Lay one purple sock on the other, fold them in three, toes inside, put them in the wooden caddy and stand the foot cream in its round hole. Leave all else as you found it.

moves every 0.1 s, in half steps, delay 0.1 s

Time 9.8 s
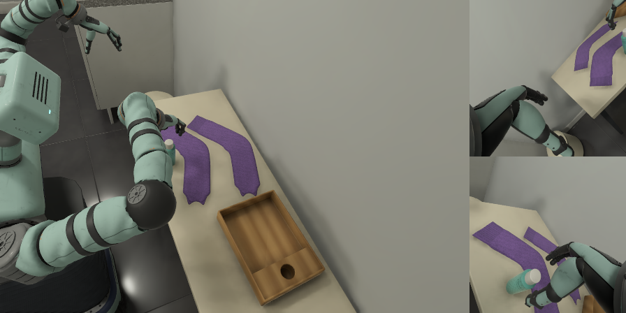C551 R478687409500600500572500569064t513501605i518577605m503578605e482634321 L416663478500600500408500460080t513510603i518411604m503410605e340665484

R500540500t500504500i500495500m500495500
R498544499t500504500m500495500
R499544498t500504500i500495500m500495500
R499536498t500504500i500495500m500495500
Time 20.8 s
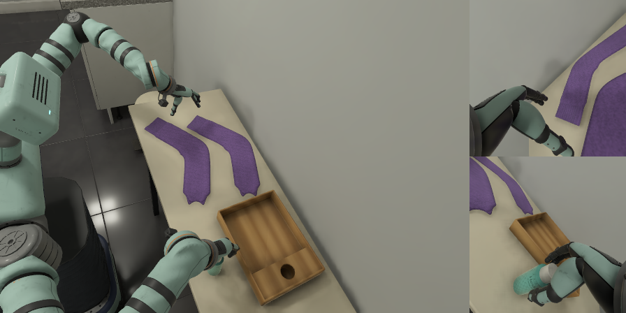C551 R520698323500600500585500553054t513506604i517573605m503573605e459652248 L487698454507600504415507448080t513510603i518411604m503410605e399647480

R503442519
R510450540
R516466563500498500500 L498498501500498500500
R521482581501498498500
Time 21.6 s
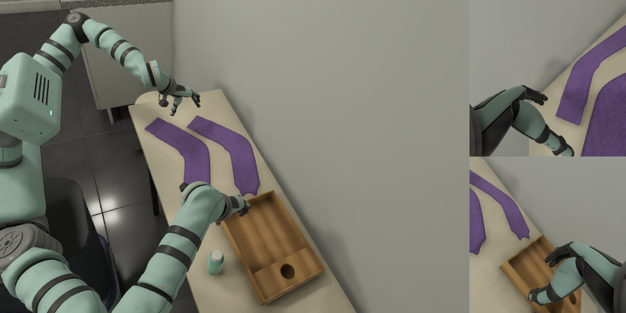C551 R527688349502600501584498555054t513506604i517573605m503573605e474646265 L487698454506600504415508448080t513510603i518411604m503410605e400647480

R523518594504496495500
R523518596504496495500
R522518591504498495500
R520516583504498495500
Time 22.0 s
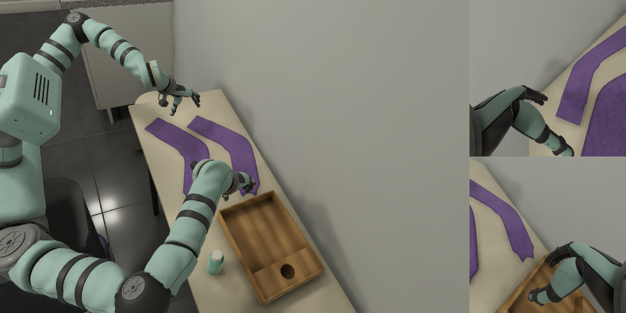C551 R532692370504600502582495557054t513506604i517573605m503573605e484646283 L487698454506600504415508448080t513510603i518411604m503410605e400647480

R514510560504498495500
R508506538504498495500
R503502518503498497500
hold
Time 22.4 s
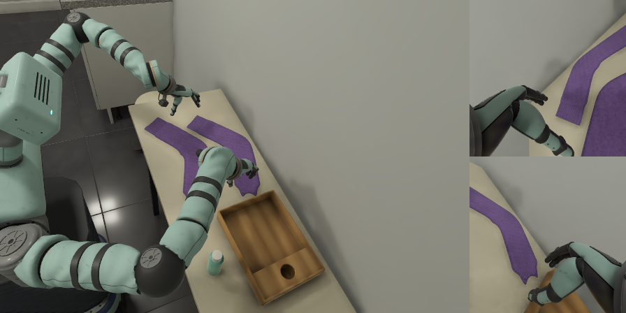C551 R535695383506600504581493558054t513506604i517573605m503573605e489647296 L486698454507600504415508448080t513510603i518411604m503410605e399647480

hold
R500510506t500503500i500497500m500497500 L505508495t500498501i500502501m500503500
R502524515t500508500i500492500m500492500 L515520492500502500500t500492501i500508501m500508500
R506540524t500512500i500488500m500488500 L526534489t500489501i500511501m500512500
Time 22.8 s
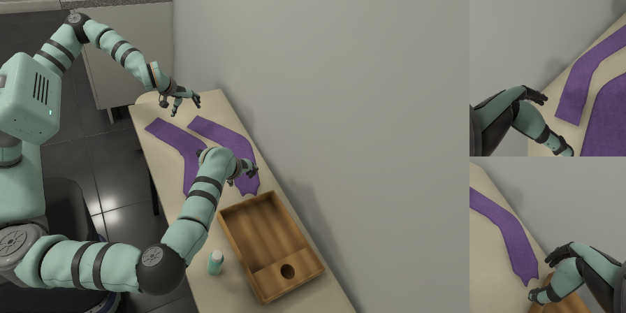C551 R535697384507600505581492558051t513507605i517571605m503572605e489648297 L487699454506600504415507448080t513509604i518412605m503412605e400647480

R508552531t500501500i500498500m500497500 L530544488t500488500i500512500m500512500
R508554531t500506499i500496499m500498499 L529546487502502499500t500488500i500511500m500512500
R506548524t500501500i500497500m500498500 L522540489t500488500i500511500m500512500
R502532515t500504500i500495500m500495500 L512528493501500498500t500486500i500512500m500512500
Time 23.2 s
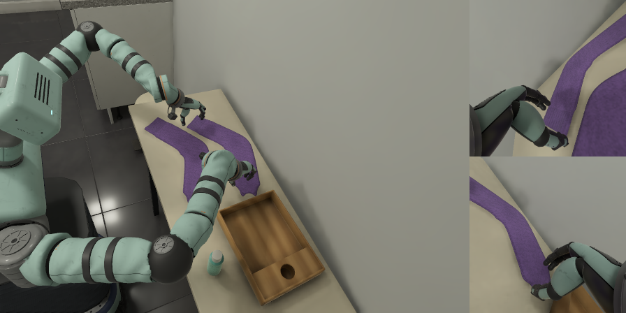C551 R537709391506600504581492558036t513515604i517564605m503565605e492654304 L494709452506600505414508449054t513494604i518428605m503427605e408652478

R498518508t500504500 L505516495t500488500i500511500m500512500
Rt500506499i500497499m500499499 Lt500490499i500505499m500503499
Rt501513497i500492498m500496499 Lt500501500i500502500m500501500
Rt500501500i500499500m500499500 Lt500499500i500502500m500502500
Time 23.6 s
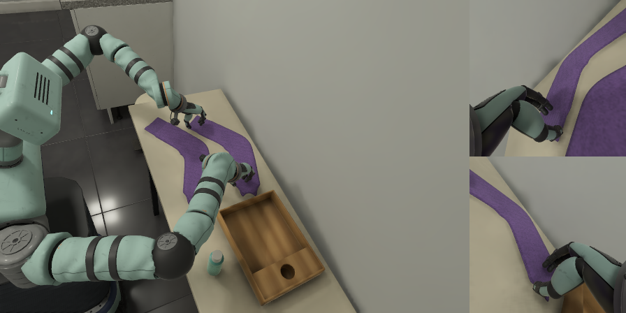C551 R537713392507600505581492558027t513520604i517559605m503560605e493657306 L496713451507600504414508449030t513481604i518439605m503438605e410655477

Rt500505499i500496500m500497500 L499498498t501487497i500510498m500506499
Rt499494502i500504502m500501501 Lt500499500i500502500m500502500
Ri500503501 Lt500491498i500506499m500503499
L498496499t499506501i500496501m500499501
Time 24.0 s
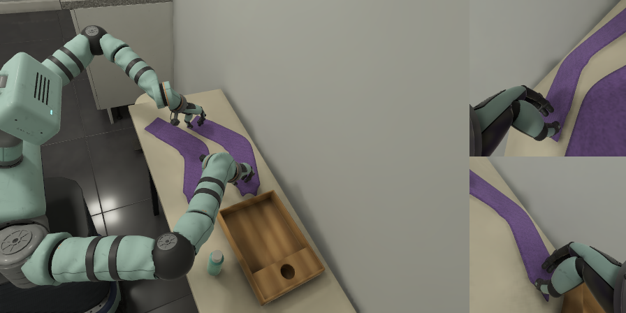C551 R537713392507600505581492558024t513521604i517558606m503559605e493657306 L496713451507600504414508449021t513476604i518444605m504441605e410655477

R498496501t500498500
hold
R498498499
hold
hold
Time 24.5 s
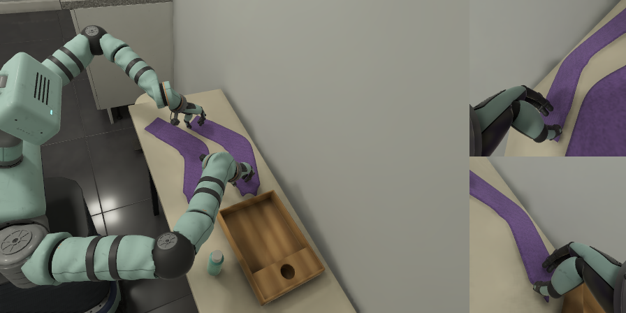C551 R537713393507600505581492558027t512520604i517559606m503559605e493657306 L496713451507600504414508449027t512481604i518441605m503441605e410655477

R497502497 L498504499
R497510497 L498510499
R499516498500502500500 L498514499
R499516498 L498516499
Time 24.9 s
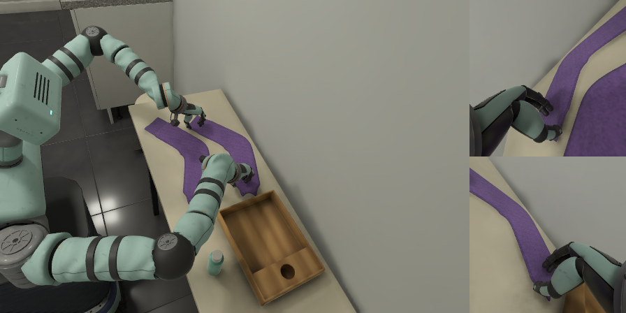C551 R537714392507600505581492558027t512519604i517559606m503559605e493657306 L496714451507600504414508449027t512481604i518441605m503441605e411655477

R499512498 L498512499
R499508498 L497508497
L498510499t501500501
R500508500 L500508500
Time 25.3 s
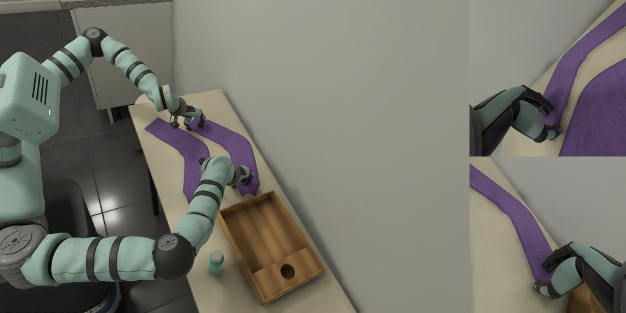C551 R537716392507600505581492557026t513521604i517559606m503559605e493659307 L496716451507600505414508449026t512479604i518441605m503441605e411657477

Rt500498501 Lt501502501
Lt501503501
Rt500500501i500496500m500497500 Lt501500501i500503500m500503500
Rt500503501i500494500m500495500 L502508501500498500500t501497501i500505500m500505500
Rt500504500i500494500m500495500 Lt501496500m500506500
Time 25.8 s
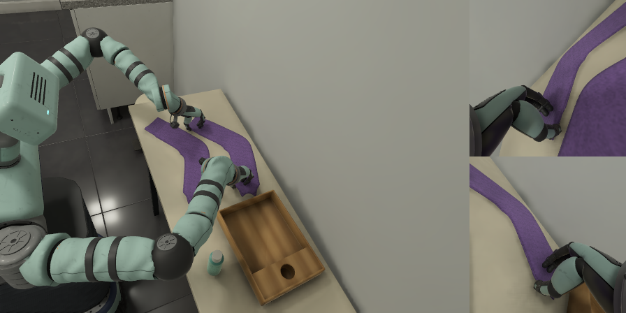C551 R537716392506600505581492557025t512521604i517558606m503559605e493659307 L496716451507600504414508449025t512479604i518441605m503441605e411657477

R502508501t501504500i500494500m500495500 L500508500500500500500t501495500i500505500m500506500
Rt501505500i500494500m500495500 L501508502t501495500i500505500m500506500
Ri500494500m500495500 Lt501495500i500505500m500506500
Rt501506500i500493500m500495500 Lt501493500i500505500m500506500
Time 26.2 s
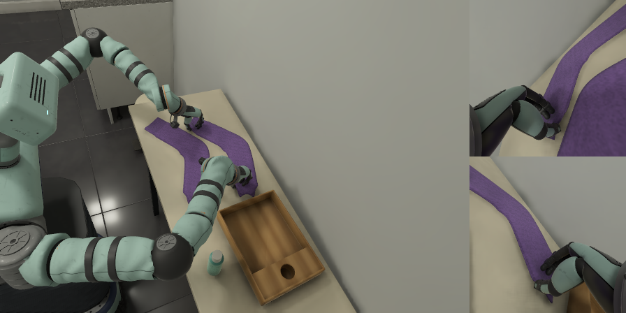C551 R537716392506600505582492557017t512522605i517551606m503552605e493659307 L495716450506600504415507449016t511477605i518448605m504448606e411657477

Rt500508500i500493500m500494500 Lt501492500i500505500m500506500
Rt500508499i500493499m500494500 Lt501491499i500505500m500506499
Rt500509499i500493498m500494500 Lt501490499i500506500m500506499
Rt501510499m500494499 Lt501490499i500506500m500506500
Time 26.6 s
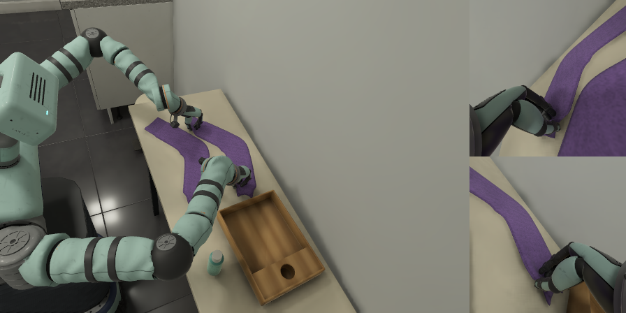C551 R537716392506600505582492557007t512526606i517544606m503546606e493659307 L495716451506600503415507449006t512474606i518454606m503455606e411657477

Rm500494500 Li500506498m500505500
R502508501500500500500t501509499 Lt501491499i500505498
Rt501510498i500498499 Lt501489497m500503498
Rt501510498i500501500m500498499 Lt502481493i499510496m501506496
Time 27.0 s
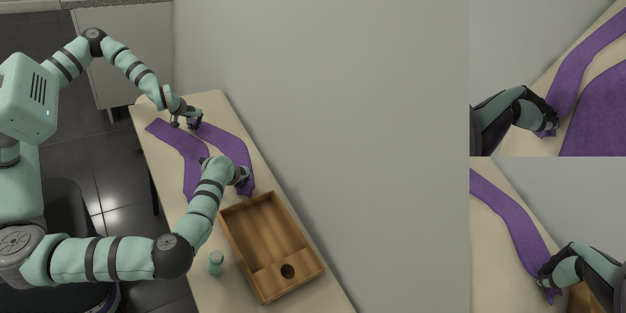C551 R537716392506600505582492557000t512529606i518540605m503540606e493659307 L496716451507600504415508449000t512470606i518458605m503459606e411657477

Rt501514495i499496498m501495497 Lt503473488i498515493m501509495
R501508498t502521491i499491496m501493496 Lt503472488i497515493
Rt503526488i499487494m501491495
Li498515493
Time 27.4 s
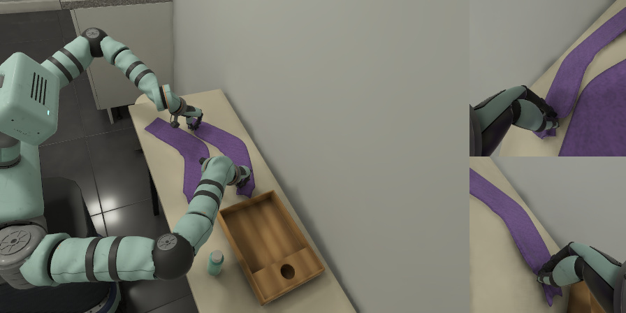C551 R537716392507600505581492557000t513534605i518539604m504539605e493659307 L496716451507600504415508449000t512470606i518459605m504459606e411657477

hold
hold
R500498500 L499502502
R502490501 L501492502
R505472504 L505474504
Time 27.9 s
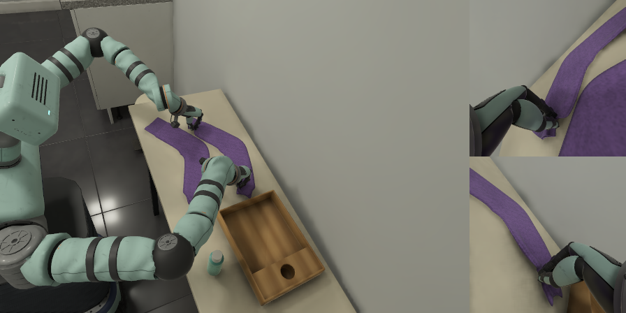C551 R537716392506600505581492557000t512535605i516540605m503539605e493659307 L496716451507600504415508448000t512470606i518460605m504460606e411657477

R503454503 L505454504e497478495
R501442502 L503440503e498470491
R503436503t505520491 L503434503e498476493
R505432504 L505432504e502482492
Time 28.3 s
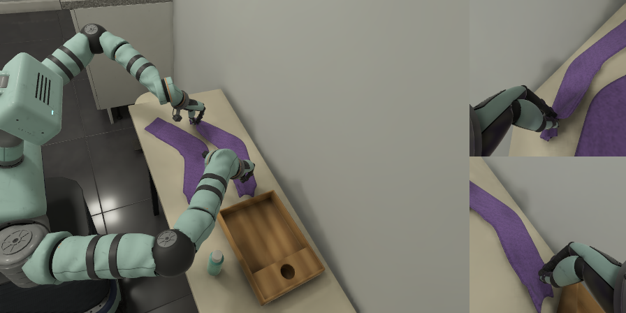C551 R539708393506600505582492557000t510537604i516540605m504537604e492655307 L497708452507600504415508449000t512470606i518460605m504459606e410652476

R505434504 L505436504e502482492
R503448503t503508497i501495498m500502499 L503448503e501482490
R499466502 L502466501
R500486500t503510496i500493497m500501499 L500484500
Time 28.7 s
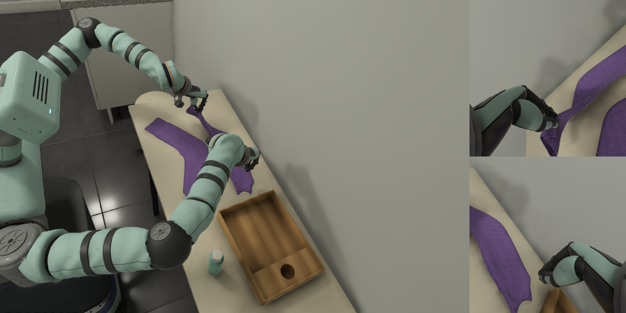C551 R540694394506600505581492557000t511537604i517541605m504537604e490649309 L499694453507600504415508449000t512470606i518460605m504459606e409647475

hold
Rt501503499i499496499m500501501
Rt500501499i499498499m500502501
hold
